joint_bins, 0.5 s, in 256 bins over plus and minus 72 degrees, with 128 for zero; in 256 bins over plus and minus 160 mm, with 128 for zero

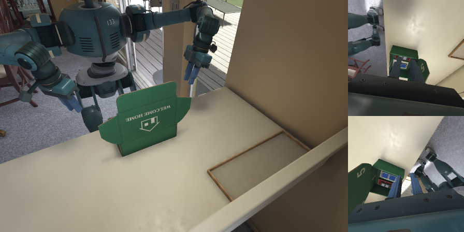R joints 107 46 -96 92 -66 88 -83, 477 -187 192, -6 24 -97, -77 -62 -11, 24. L joints 113 50 -104 83 -61 85 -58, 517 248 211, 2 -31 -95, 100 1 1, 24. Torso joints 398. Base. Camera 1113 -154 646, -65 37 -66, 47 88 3

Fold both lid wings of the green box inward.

127 111 127 84 141 128 157 55 115 94 134 66 138 138 103 55 129 128 128 128
